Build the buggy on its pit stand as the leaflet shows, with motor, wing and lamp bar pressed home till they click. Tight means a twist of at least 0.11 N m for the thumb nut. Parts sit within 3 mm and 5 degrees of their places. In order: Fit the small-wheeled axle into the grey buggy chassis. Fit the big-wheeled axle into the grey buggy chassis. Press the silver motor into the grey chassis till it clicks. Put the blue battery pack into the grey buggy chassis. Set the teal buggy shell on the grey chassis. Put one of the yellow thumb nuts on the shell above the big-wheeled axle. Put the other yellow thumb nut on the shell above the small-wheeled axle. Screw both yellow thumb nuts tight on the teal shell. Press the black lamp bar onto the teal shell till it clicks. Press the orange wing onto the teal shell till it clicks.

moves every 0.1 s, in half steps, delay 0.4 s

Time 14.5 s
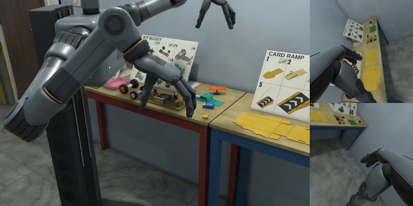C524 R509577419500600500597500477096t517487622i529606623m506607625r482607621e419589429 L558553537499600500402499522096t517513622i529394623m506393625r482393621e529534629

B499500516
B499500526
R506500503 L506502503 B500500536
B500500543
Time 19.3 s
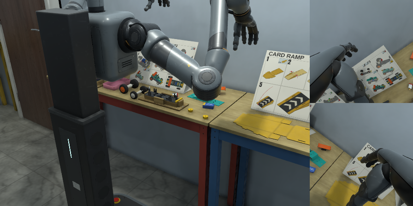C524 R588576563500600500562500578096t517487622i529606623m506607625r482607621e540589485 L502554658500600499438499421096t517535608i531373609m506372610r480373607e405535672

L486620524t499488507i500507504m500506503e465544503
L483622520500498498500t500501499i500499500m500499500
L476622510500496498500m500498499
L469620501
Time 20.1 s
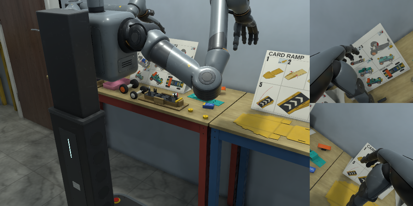C524 R588576563500600500562500578096t517487622i529606623m506607625r482607621e540589485 L495598664500600499441499419096t517529611i531376612m506375613r480375609e392554673

L446608467e464548484
L447604465500498500500e466546483
L450594468500498500500
L458578473
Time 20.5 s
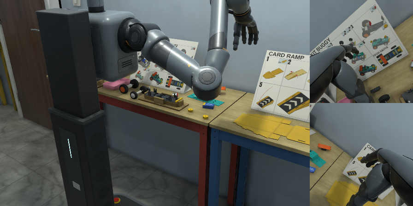C524 R588576563500600500562500578096t517487622i529606623m506607625r482607621e540589485 L485623660500600500442500419096t517531611i531376611m506375613r480375609e385565670

L467558479500498500500
L478542484
L487526492
hold
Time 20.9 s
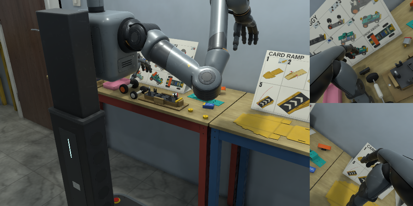C524 R587576563500600500562500578096t517487622i529606623m506607625r482607621e540589485 L474644652500600500443500418096t517531611i531376611m506375613r480375609e378574666

hold
hold
hold
L504510501
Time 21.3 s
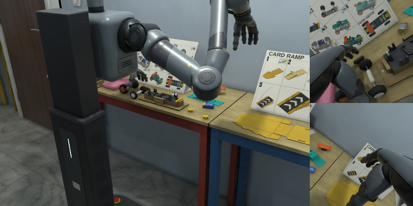C524 R587576563500600500562500578096t517487622i529606623m506607625r482607621e540589485 L470652650500600500444500417096t517531611i531376611m506375613r480375609e377577664

L508520501500502500500
L510526504
L508526503
L506520501e510508502
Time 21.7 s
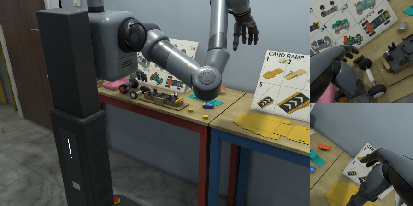C524 R587576563500600500562500578096t517487622i529606623m506607625r482607621e540589485 L470653650500600500444500417096t517531611i531376611m506375613r480375609e377578664

L502512500e508500503
L500506500e502498502
Le498500500
hold
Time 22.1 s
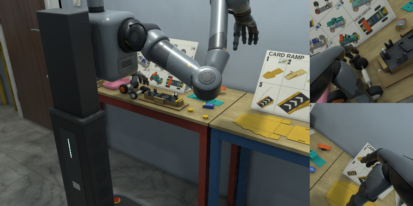C524 R588576563500600500562500578096t517487622i529606623m506607625r482607621e540589485 L472658650500600500443500418096t517531611i531376611m506375613r480375609e379581664

hold
Lt501502500i500503503m500503504r500503504
Lt500496504m500505504
Lt499489508i499507504m500508504r500503503
Lt497491506i499509504m500509503r500503503
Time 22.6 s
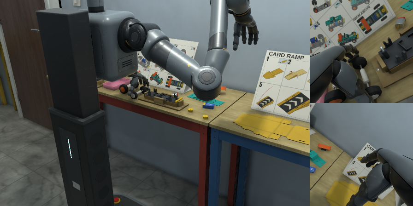C524 R587576563500600500562500578096t517487622i529606623m506607625r482607621e540589485 L472659650500600500443500418096t517531611i531376611m506375613r480375609e379581664

Lt498492505i499508504m500508503r500503503
Lt499492504i499506503m500507503r500503503
Lt500493503i499506503m500507503r500501502
Lt501491503i499507503m500507503r500499500
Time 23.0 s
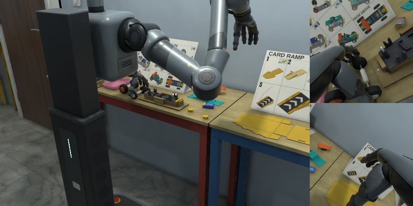C524 R588576563500600500562500578096t517487622i529606623m506607625r482607621e540589485 L472659650500600500443500418096t516523617i530383616m506383618r481379613e379581664

Lt501491502i499507503m500508502r500498500
Lt500495501i499507503m500509502
Lt500497500i499507502m500509501
hold
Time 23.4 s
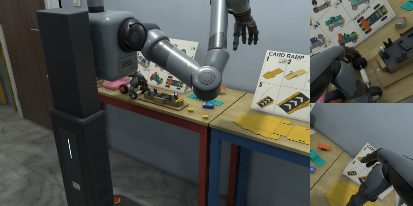C524 R588576563500600500562500578096t517487622i529606623m506607625r482607621e540589485 L472659650500600500443500418096t515514621i529391620m506392621r481381616e379581664

L500498500t499495501m500505501
L500488500i500502501
L500472498
L507456495500502500500
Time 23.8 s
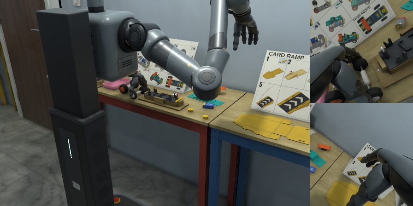C524 R588576563500600500562500578096t517487622i529606623m506607625r482607621e540589485 L472659650500600500443500418096t515514620i529396622m506397622r481379616e379581664

L518446489
L536438477500502500500
L556434462500504500500e562504520
L574440451e592516518
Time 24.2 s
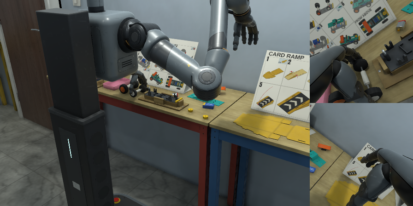C524 R587576563500600500562500578096t517487622i529606623m506607625r482607621e540589485 L472653650500600500443500418096t515511621i529396622m506397623r481379616e379578665

L586450443502504500500e612528511
L595468436502504498500t501498500e624534499
L597488434502504498500t502499500i500504501e626534485
L595508436i500505501e620532472
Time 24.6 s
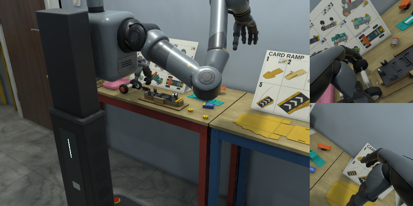C524 R587576563500600500562500578096t517487622i529606623m506607625r482607621e540589485 L484640642500600500441500419096t515510621i529397622m506397623r481379616e392580669

L590524439500504498500e607530462
L577532447500504498500t499498501m500504500e583526462
L559534461500504498500t498497500i500503501m500505500e560518467
L538532476
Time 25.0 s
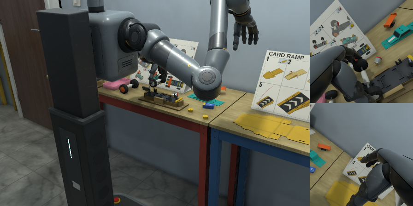C524 R588576563500600500562500578096t517487622i529606623m506607625r482607621e540589485 L505637629500600502439502421096t516511621i529398623m506398623r481379616e419587666

L520528487
L507516497t501497500i500503501
L500506500500500498500i500504501
Li499505501
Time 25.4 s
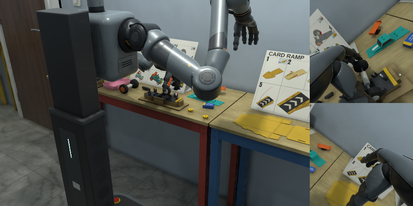C524 R588576563500600500562500578096t517487622i529606623m506607625r482607621e540589485 L519644619501600502437502422094t515511621i529400623m506400623r481379616e434591658

L500500500
hold
L495502495500500498500t499498501
L491506491503500494500
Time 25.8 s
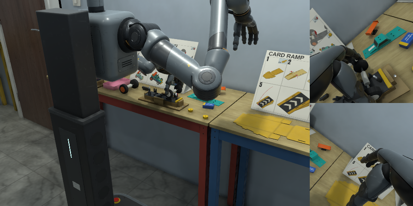C524 R588576563500600500562500578096t517487622i529606623m506607625r482607621e540589485 L520646619502600502437503422093t516510621i528401624m506401623r481379616e434592657

L491512491
L497516495t501497501m500503500
L500522500i500503501m500504500
L500524500m500505501
L500520500m500504500
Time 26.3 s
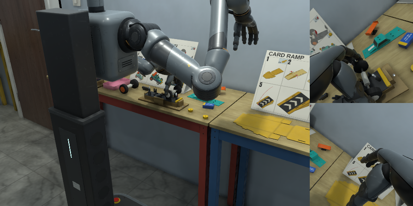C524 R588576563500600500562500578096t517487622i529606623m506607625r482607621e540589485 L519647618504600503437505422093t515511621i528402624m506402623r481379616e433594657

L498516500t499497500
L498514500i500503500
L500510500
hold
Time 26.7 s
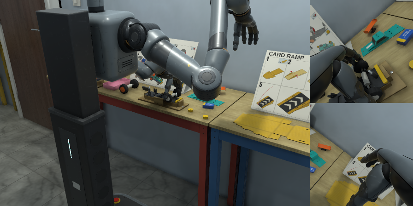C524 R588576563500600500562500578096t517487622i529606623m506607625r482607621e540589485 L519652617504600503437505422092t516511621i528402624m506403623r481379616e433595656

hold
Lt501504500i500503501m500493500
Lt505511497i501490497m500490499
Lt508512497m500490499
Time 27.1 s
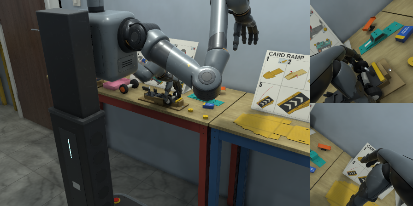C524 R588576563500600500562500578096t517487622i529606623m506607625r482607621e540589485 L519654617504600503437505422091t515510621i528403624m506403623r481379616e433596656

Lt504512495i501490497m500490498
Lt498509496i501490497m500490498
Lt496503499i501493498m500493499
Lt497498501i501495498m500496500
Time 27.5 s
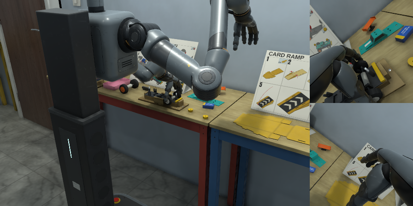C524 R588576563500600500562500578096t517487622i529606623m506607625r482607621e540589485 L519655617504600503437505422096t520520619i529396622m506394622r481379616e433596656

Lt498501499i500496498m500497500
Lt498504498m500497500
Lt499501499i500498500m500497500
Lm500497500
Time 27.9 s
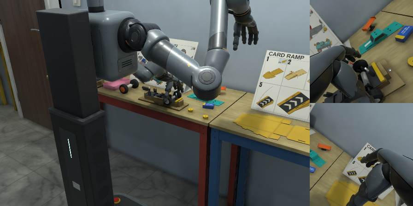C524 R588576563500600500562500578096t517487622i529606623m506607625r482607621e540589485 L519655617504600503437505422096t519521619i530386619m506384621r481379616e433596656

Li500498499m500497500
Lt501499501i500496498m500497500
Rm500493500r500499500 Lt501498502m500497500
Rm500467495r502480501 Lt500499501m500497500
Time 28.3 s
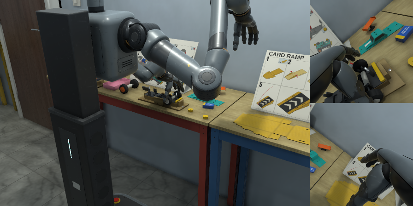C524 R588576563500600500562500578096t517487622i529606623m506607625r482607621e540589485 L519655617504600503437505422096t517524617i530382618m506380621r481379616e433596656

Rm500445474r504449488 Lt500502499
Ri500499500m500451458r505439458 Lt499505497
Rm500474462r503460449 Lt499506497
Rr500487463 Lt500502499
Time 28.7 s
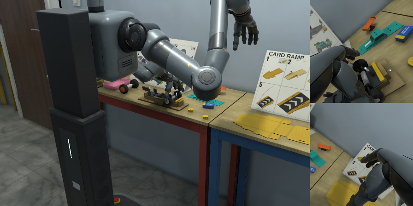C524 R588576563500600500562500578096t517487622i529606623m506594624r483600622e540589485 L519655617504600503437505422096t518519619i531380617m506376621r481379616e433596656

Rm500497492 Lt500499501
Rm500499495r500500495
R498500502t500503501i499492502 Li500504501m500507498r500503499
R492508511500498500500t500508502i499487502 L500492500t499508495i500498496m500499493r500496495e505492505
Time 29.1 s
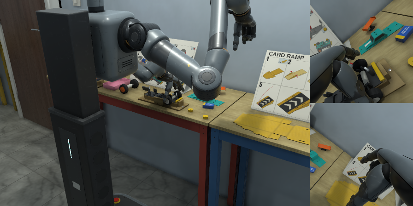C524 R588576563500600500562500578071t517487622i529605624m506544580r487540572e540589485 L519655617504600503437505422096t517525617i531380617m506375621r481379616e433596656

R482518522500496500500t500512502i499485501 L500482500t499512490i501489490m500494489r499492491
R472530536500494500500t500511501i499489500 L498472500t500512490r499494493
R462540549502490500500t500511500i499491500 L496466501i501492492m500494493r499494494
R452550563502486498500t500509500i500496500 L479468517t500503497r499495495
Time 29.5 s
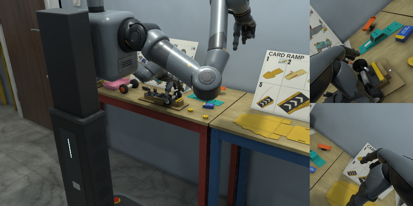C524 R587577564500600500562500579063t517490623i528597625m506543575r487540567e540589485 L519654617504600503437505422096t517525617i530382618m506379618r481380614e433595656

R444560574502482498500t500502500i500501500 L458474536e455480531
R437564579502478498500t500507500i499491499m500500499r500500499 L435484555500498502500e429474540
R437562581504476499500t500499500i500498500m500501500 L420492571m500499500e404470542
R439562582504474501500t500501500 L411498577498498502500e389464537
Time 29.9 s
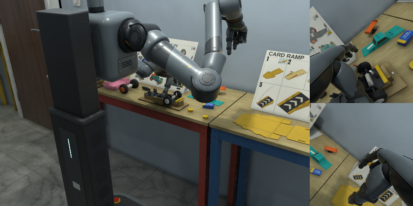C524 R579586574500600501556499583042t517505624i527584625m506543575r487540567e539591486 L517647619504600503437505422096t517536607i532370606m506370608r480371605e431593658

R439564580504474501500t500499500i500501500 L407502577497498504500e382458528
R439564580504476501500t500512499i499487498m500500498r500500499 L409502579e380450518
R439564580504478501500t500499500i500501500m500499500r500500501 L409502579498498502500e380442506
R441564580504480499500t500501499i500502500r500500501 L407502579498498502500e380434493
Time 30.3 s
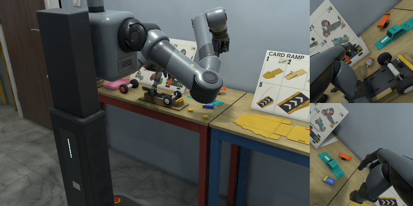C524 R566600592500600502540498592039t517507624i527582625m506544575r487540566e540592489 L500645633503600503438504421096t517537607i532370606m506369607r479369604e411587667

R441564580504482499500t500497500i501508501m500500501e509536558 L406502581500498502500e387430482
R441564580504486501500e502548567 L407504579500496502500e399428472
R441566580504492501500t500499500 L411506575498496502500
R441566580 L423508567498498502500
